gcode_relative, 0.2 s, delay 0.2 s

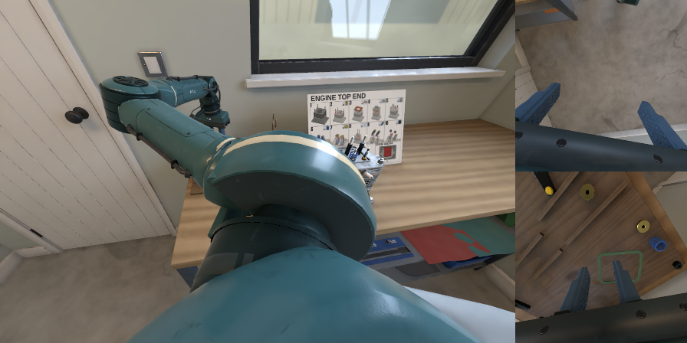R 342 -660 101, -2 -10 -100, 99 -13 -1, 33. L 488 53 224, 0 0 -100, 0 100 0, 110. Base. Head -77 40. Camera 48 -83 455, 17 -75 -64, -98 -22 0

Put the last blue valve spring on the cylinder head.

T1 G91 G1 X36.3 Y-9.1 Z-12.7
